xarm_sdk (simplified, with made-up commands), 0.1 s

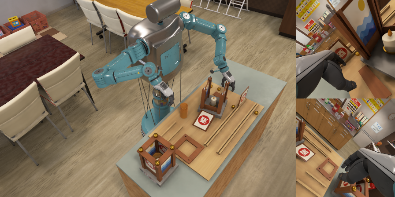R 401 -361 1156, 0 0 -100, 100 0 0, 16, tips 15 31 124, 21 63 126, 4 62 125. L 503 194 897, 2 0 -100, -100 5 -2, 41, tips 15 -10 125, 15 -87 125, 6 -43 74. Base. Camera 978 -998 2101, -52 45 -73, 72 69 -10
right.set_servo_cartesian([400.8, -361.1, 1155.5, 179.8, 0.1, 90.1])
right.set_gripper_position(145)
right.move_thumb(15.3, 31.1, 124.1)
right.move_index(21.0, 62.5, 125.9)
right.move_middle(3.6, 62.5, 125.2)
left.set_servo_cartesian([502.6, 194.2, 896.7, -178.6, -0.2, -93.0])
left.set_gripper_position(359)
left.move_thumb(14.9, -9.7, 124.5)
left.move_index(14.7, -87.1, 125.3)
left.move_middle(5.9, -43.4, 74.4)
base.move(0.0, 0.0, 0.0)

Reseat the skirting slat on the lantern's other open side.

right.set_servo_cartesian([400.5, -360.9, 1155.6, 179.8, 0.1, 90.1])
right.move_thumb(15.4, 31.2, 124.1)
right.move_index(21.0, 62.6, 125.9)
right.move_middle(3.7, 62.5, 125.2)
left.set_servo_cartesian([490.7, 187.7, 895.7, -178.6, -0.1, -100.5])
left.set_gripper_position(235)
left.move_thumb(15.0, -20.1, 124.6)
left.move_index(14.8, -75.6, 125.4)
left.move_middle(6.0, -43.2, 75.0)
